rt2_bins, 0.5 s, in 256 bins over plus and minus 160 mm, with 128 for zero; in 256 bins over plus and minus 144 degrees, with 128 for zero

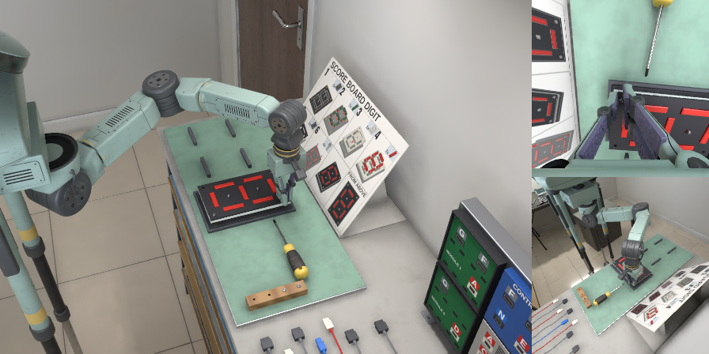R 759 -79 66, 1 0 -100, -100 -8 -1, 8. Base. Camera 333 -1082 1115, 26 69 -67, 94 -34 0

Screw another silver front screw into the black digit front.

0 124 130 128 128 128 83 217 128 128 128
